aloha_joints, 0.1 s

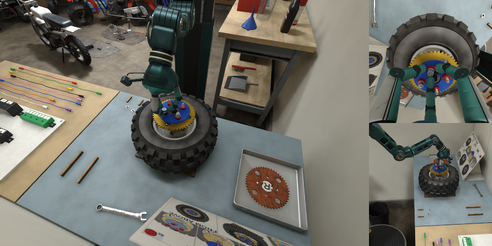R joints -5 28 84 -8 -73 -169, 596 29 221, 0 0 -100, -99 12 0, 24, tips 0 -20 152, 18 10 153, -17 10 152. Torso joints 835. Base. Camera 961 175 615, -63 -13 -77, -22 98 1
[-0.084, 0.495, 1.464, -0.136, -1.277, -2.947, 0.16, 0.000, -0.020, 0.152, 0.018, 0.010, 0.153, -0.017, 0.010, 0.152, 0.835, 0.000, 0.000, 0.000]

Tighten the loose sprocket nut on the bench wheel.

[-0.087, 0.493, 1.466, -0.143, -1.279, -2.936, 0.10, 0.000, -0.015, 0.152, 0.013, 0.007, 0.152, -0.013, 0.008, 0.152, 0.835, 0.000, 0.000, 0.000]
